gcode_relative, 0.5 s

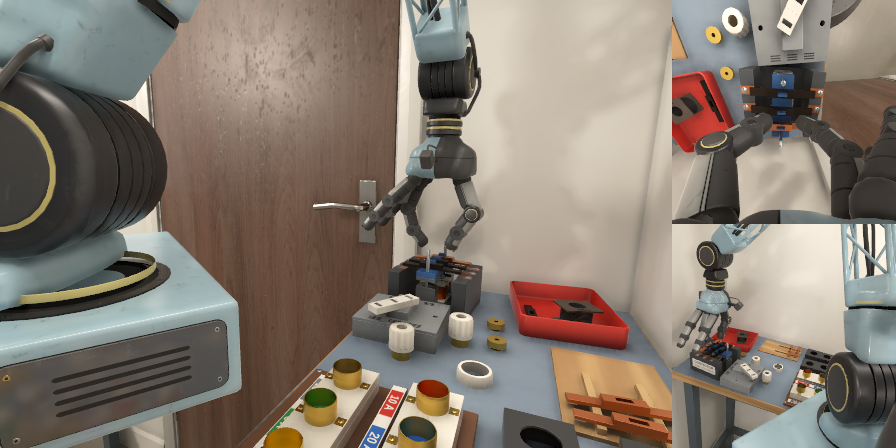R 596 60 131, -1 1 -100, -41 91 2, 31, tips 0 -28 176, 30 125 157, 0 26 178, -30 124 157. Camera 88 -397 264, 53 83 -17, 84 -54 0

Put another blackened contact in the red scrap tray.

G91 G1 X-0.5 Y-0.8 Z-6.1 A0.0 B0.0 C0.0 S31.1
